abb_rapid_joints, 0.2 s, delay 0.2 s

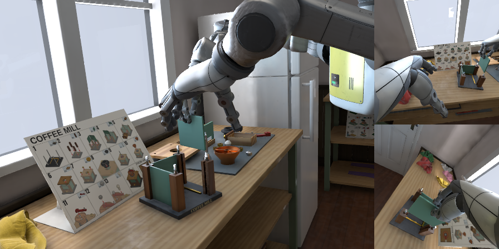R joints 90 53 -90 121 55 -48 61, 611 -8 256, 3 3 -100, 73 68 4, 0, tips 17 42 134, 25 59 136, 8 59 135, -11 47 60. L joints 22 80 0 105 110 -67 13, 582 420 341, -9 -51 -86, -94 33 -10, 104, tips 9 10 133, 25 -112 135, 6 -113 135, -11 -113 131. Torso joints 749. Base. Camera 612 1021 473, 1 -97 -23, -100 1 -8
T_ROB_R: MoveAbsJ [90.0,52.8,-90.0,121.4,55.3,-47.6,61.3], vmax, fine, tool0;
T_ROB_R: g_MoveTo 0.1;
T_ROB_R: Set_thumb [17.2,42.4,133.9];
T_ROB_R: Set_index [25.4,58.6,135.7];
T_ROB_R: Set_middle [8.1,58.7,135.2];
T_ROB_R: Set_ring [-10.6,46.9,60.2];
T_ROB_L: MoveAbsJ [22.4,79.6,0.4,105.0,110.3,-67.2,12.5], vmax, fine, tool0;
T_ROB_L: g_MoveTo 103.7;
T_ROB_L: Set_thumb [8.8,9.9,133.1];
T_ROB_L: Set_index [24.9,-112.5,134.8];
T_ROB_L: Set_middle [6.5,-112.6,135.3];
T_ROB_L: Set_ring [-11.3,-113.1,131.3];
Set_torso [749.4];
Set_base [0.0,0.0,0.0];

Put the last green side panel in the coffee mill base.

T_ROB_R: MoveAbsJ [87.0,51.7,-90.2,120.7,51.4,-47.2,62.3], vmax, fine, tool0;
T_ROB_R: g_MoveTo 0.0;
T_ROB_R: Set_thumb [19.9,69.9,121.9];
T_ROB_R: Set_index [21.9,43.8,128.9];
T_ROB_R: Set_middle [5.5,46.0,128.2];
T_ROB_R: Set_ring [-10.6,46.2,60.5];
T_ROB_L: MoveAbsJ [22.4,79.7,0.5,105.0,110.4,-67.2,12.4], vmax, fine, tool0;
